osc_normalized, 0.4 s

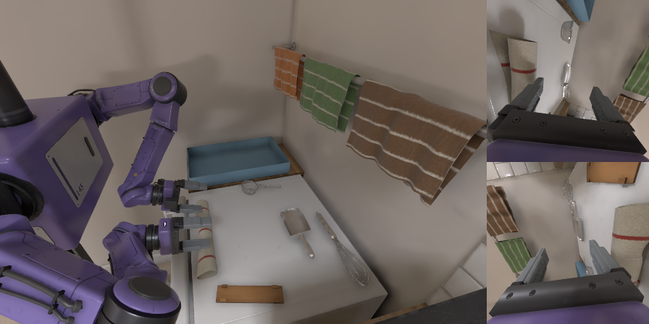R 403 -116 125, 98 1 -18, -18 0 -98, 80. L 396 46 112, 95 -1 -31, 31 1 95, 90. Base. Camera 430 -536 644, 16 81 -57, 98 -22 -2

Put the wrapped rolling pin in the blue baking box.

[0.166, -0.305, 0.133, -0.001, 0.004, -0.009, -0.53, -0.006, -0.086, -0.031, -0.032, 0.392, -0.057, -0.82, 0.000, 0.000, 0.000]
